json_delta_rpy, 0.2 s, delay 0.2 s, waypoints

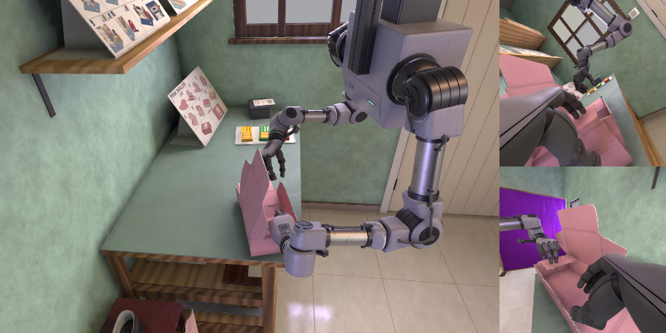R 293 -132 913, -12 60 -79, 85 47 23, 31, tips 15 24 124, 23 70 126, 5 70 125, -13 70 122, -33 71 110. L 339 112 874, 1 -55 -84, -1 84 -55, 69, tips 15 -5 124, 24 -89 125, 5 -89 126, -11 -40 66, -27 -37 60. Base. Camera 553 811 1653, -13 -80 -58, -98 19 -4

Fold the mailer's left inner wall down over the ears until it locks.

{"right": {"position": {"x": -8.6, "y": 20.3, "z": -0.4}, "rotation": {"roll": 7.1, "pitch": 13.7, "yaw": -8.3}, "grip": 0.33, "thumb": {"thumb_x": -0.9, "thumb_y": -0.6, "thumb_z": 0.0}, "index": {"index_x": -0.4, "index_y": 0.1, "index_z": 0.0}, "middle": {"middle_x": 0.0, "middle_y": 0.1, "middle_z": 0.0}, "ring": {"ring_x": -0.4, "ring_y": -0.8, "ring_z": 0.4}, "little": {"little_x": 0.6, "little_y": -0.4, "little_z": 0.2}}, "left": {"position": {"x": -0.3, "y": -0.2, "z": 0.2}, "rotation": {"roll": -0.2, "pitch": 0.3, "yaw": 0.0}, "grip": 0.71, "thumb": {"thumb_x": -0.1, "thumb_y": 0.7, "thumb_z": 0.1}, "index": {"index_x": -0.1, "index_y": 0.0, "index_z": 0.0}, "middle": {"middle_x": 0.0, "middle_y": 1.8, "middle_z": -0.8}, "ring": {"ring_x": 0.0, "ring_y": 0.0, "ring_z": 0.1}, "little": {"little_x": 0.0, "little_y": 0.0, "little_z": 0.2}}}
